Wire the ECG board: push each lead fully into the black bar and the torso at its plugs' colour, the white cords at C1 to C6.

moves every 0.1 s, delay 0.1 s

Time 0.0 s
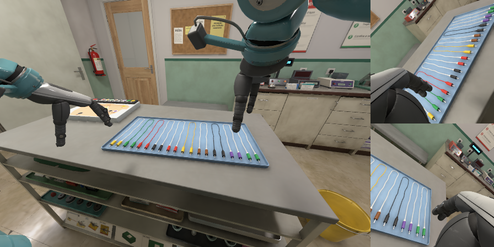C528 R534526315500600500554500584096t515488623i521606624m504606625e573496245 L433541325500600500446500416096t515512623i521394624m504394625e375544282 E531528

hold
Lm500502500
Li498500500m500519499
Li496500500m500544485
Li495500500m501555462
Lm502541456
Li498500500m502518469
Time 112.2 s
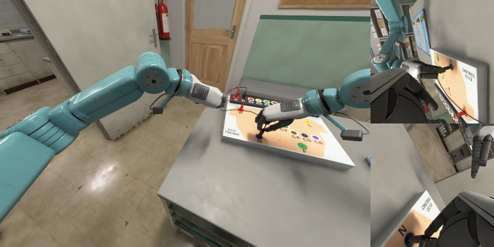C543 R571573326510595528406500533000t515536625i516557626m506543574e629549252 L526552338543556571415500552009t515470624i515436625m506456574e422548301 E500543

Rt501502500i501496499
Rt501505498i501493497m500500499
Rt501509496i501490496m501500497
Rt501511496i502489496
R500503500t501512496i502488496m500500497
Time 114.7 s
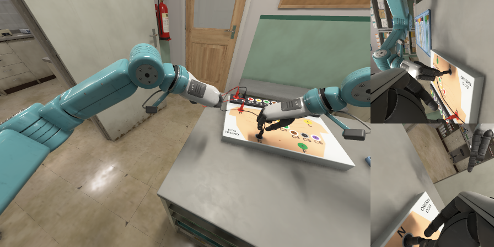C543 R571571325510595528406500533002t514534624i517558626m506544567e629548252 L521552334535569563411504545009t515470624i515436625m506456574e420545301 E500543

R499469497t501496500m500500502 L476495480476488507500
R498458498m500500502 L475496480476488507500t500496499i500504499m500500499
R493451499498498501500i499501499m500500502 L475496480476488507500t500499500i500501500m500500501e490485497
R477455500493494501500m500500502 L474497480476488507500t500497499i500503499m500501500e489486496
R459466500488489501500m500500502 L475498481476488507500t500501501i500499501m500500501
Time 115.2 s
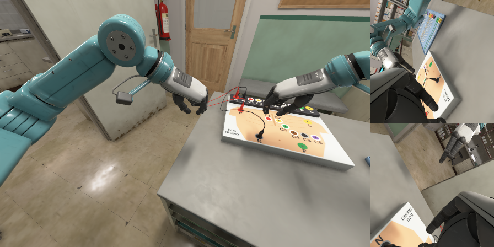C543 R568551324509596527405500531010t515529624i515565625m507544570e626544260 L506551322513593533403506522006t515468624i515438625m506456574e415538300 E500543

R449477499486486502500m500500502 L477498483478489506500t500499500i500502500m500500499
R448485499485486502500 L480499486481491505500t500495499i501506499m500500497
R455490499487488502500m500500502 L486499489487494503500t500501500i500499500m500499500
R463493499490490501500 L491499493492496502500m500500501
R475496499493493501500 L496499496496498502500i499496501
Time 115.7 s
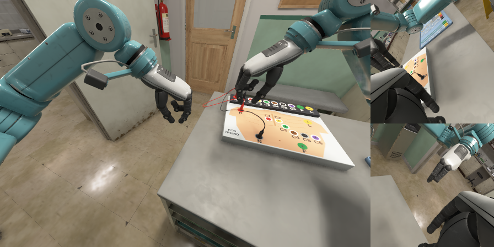C543 R543541323502600504400501508011t515529624i515565625m507544573e607539284 L495550313501600503400501505003t515466624i516440625m506456573e410535298 E500543

R484497499496496501500m500499501
R493499500498498501500
hold
hold
hold
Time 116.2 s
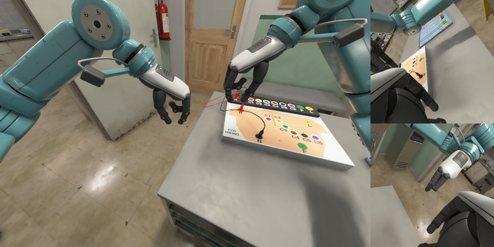C543 R537540323500600498400500502010t515529624i515565625m507543574e600537289 L495550313500600500400500503007t515469624i515437626m506457574e410534298 E500543

B499498500
B498495499
B496489497
B494483495
B491478494
